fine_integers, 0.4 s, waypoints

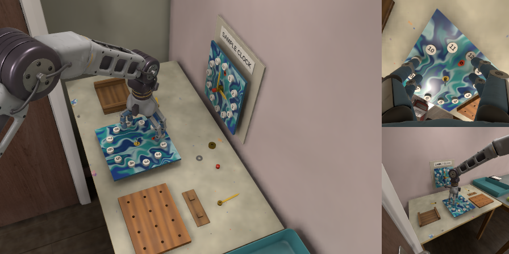R 859 346 869, 0 1 -100, 68 -74 -1, 101, tips 19 -59 146, 18 59 147, -18 59 147, -18 -59 146. Base. Camera 630 -412 1723, 32 60 -73, 91 -40 7
85902,34583,86852,-29199,-11398,4,10147,1869,-5880,14641,1842,5868,14673,-1842,5891,14681,-1842,-5903,14636,0,0,0

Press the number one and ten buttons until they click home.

86773,33209,86450,-30873,-5393,-17,10166,1864,-5889,14637,1842,5879,14665,-1842,5843,14672,-1842,-5837,14714,-7,-16,3
